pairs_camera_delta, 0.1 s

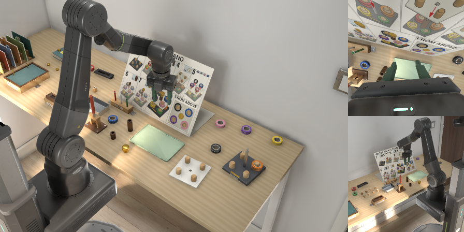R -48 -65 1578, 0 76 65, 94 22 -25, 52. Base. Camera 1126, 1 -75 -66

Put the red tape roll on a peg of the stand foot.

position x=-52 y=-22 z=+31 rotation rx=+0.5 ry=-3.8 rz=-3.3
